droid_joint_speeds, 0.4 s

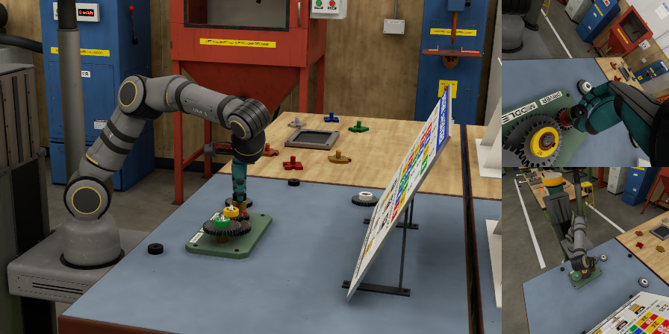R joints -22 25 -51 79 46 111 -133, 426 -18 70, 0 0 -100, -32 95 0, 22, tips 13 22 104, 20 57 105, 5 56 104. Torso joints 358. Base. Camera 818 -1370 558, -25 92 -29, 96 27 1

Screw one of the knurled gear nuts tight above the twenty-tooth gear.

[-0.08, -0.11, -0.07, 0.15, 0.03, -0.17, 0.24, 0.92, 0.002, 0.012, -0.009, 0.000, -0.009, -0.004, 0.000, -0.005, -0.003, 0.000, 0.000, 0.000, 0.000]
